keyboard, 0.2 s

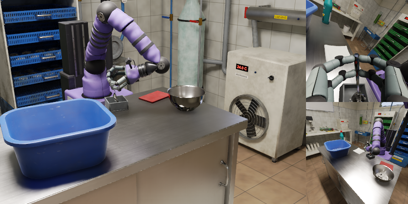R -208 462 1521, -96 27 -1, -15 -48 86, 6, tips 18 -12 130, 18 11 130, -18 10 131, -18 -10 131. Camera 619, 0 35 94, 100 1 0

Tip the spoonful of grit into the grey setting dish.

> d10 r2 w2 k1 e2 j8 x6
